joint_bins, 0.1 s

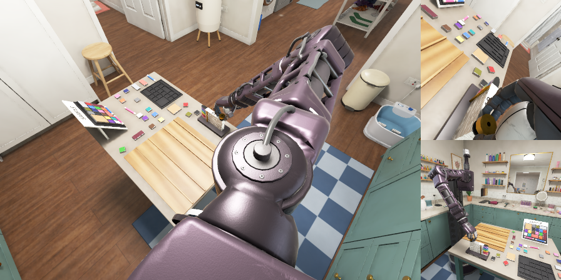R joints 83 99 -138 86 -29 -3 129, 268 -567 100, 0 0 -100, 93 -36 0, 25, tips 13 20 105, 20 58 105, 5 58 105, -8 34 55, -18 33 50. Torso joints 817. Base. Head -64 56. Camera 81 -67 706, 24 -50 -83, -90 -44 0

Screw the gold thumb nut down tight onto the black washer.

126 128 129 128 129 128 128 73 129 131 128 128 127 128 128 126 127 128 128 128 128 128 128 128 128 128 128 128 128
